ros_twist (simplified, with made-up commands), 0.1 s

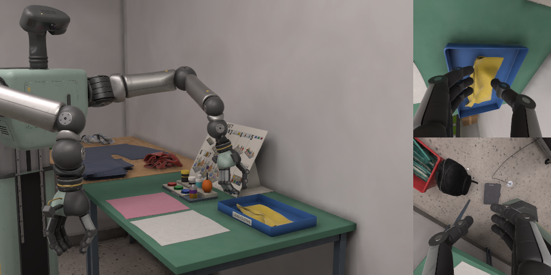R 647 -250 105, 0 1 -100, -89 -46 -1, 33, tips 0 -26 145, 23 24 147, 0 25 147, -23 24 147. L 576 485 91, 28 19 -94, 24 93 27, 32, tips 0 25 145, 23 -24 147, 0 -24 146, -23 -24 147. Base. Camera 1634 -844 566, -67 73 -17, 74 68 0

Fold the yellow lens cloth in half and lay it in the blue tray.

right_twist: {linear: {x: 0.000, y: 0.000, z: 0.000}, angular: {x: 0.00, y: 0.00, z: 0.00}}
right_gripper: {position: 0.034}
right_thumb: {thumb_x: 0.000, thumb_y: 0.000, thumb_z: 0.000}
right_index: {index_x: 0.000, index_y: 0.000, index_z: 0.000}
right_middle: {middle_x: 0.000, middle_y: 0.000, middle_z: 0.000}
right_ring: {ring_x: 0.000, ring_y: 0.000, ring_z: 0.000}
left_twist: {linear: {x: 0.082, y: 0.020, z: -0.007}, angular: {x: -0.21, y: 0.30, z: -0.09}}
left_gripper: {position: 0.032}
left_thumb: {thumb_x: 0.000, thumb_y: 0.000, thumb_z: 0.000}
left_index: {index_x: 0.000, index_y: 0.000, index_z: 0.000}
left_middle: {middle_x: 0.000, middle_y: 0.000, middle_z: 0.000}
left_ring: {ring_x: 0.000, ring_y: 0.000, ring_z: 0.000}
cmd_vel: {linear: {x: 0.000, y: 0.000}, angular: {z: 0.00}}
